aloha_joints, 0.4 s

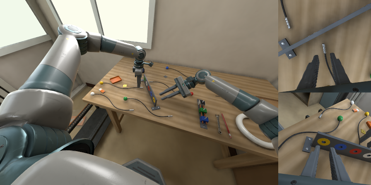R joints 72 25 -77 85 -61 67 -85, 581 58 73, -32 71 -62, 77 58 26, 26. L joints 105 37 -121 90 -78 69 -25, 665 270 43, 0 0 -100, -95 -31 0, 30. Torso joints 631. Camera 130 33 557, 63 28 -73, 40 -92 0
[1.826, 0.651, -2.109, 1.562, -1.354, 1.201, -0.435, 0.23, 1.256, 0.443, -1.352, 1.490, -1.071, 1.163, -1.484, 0.20, 0.631]

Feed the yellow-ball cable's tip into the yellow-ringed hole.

[1.799, 0.641, -2.135, 1.557, -1.367, 1.157, -0.430, 0.20, 1.257, 0.443, -1.352, 1.490, -1.070, 1.163, -1.484, 0.20, 0.631]
